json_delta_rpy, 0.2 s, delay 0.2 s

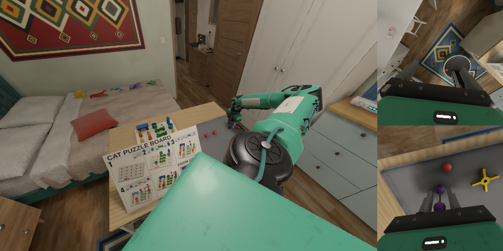R 239 -834 43, 1 0 -100, -86 52 -1, 37. L 519 459 447, 0 0 -100, 0 -100 0, 110. Base. Head -55 43. Camera 100 -69 694, 42 -60 -68, -82 -57 0

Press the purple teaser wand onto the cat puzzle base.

{"right": {"grip": 0.00}}
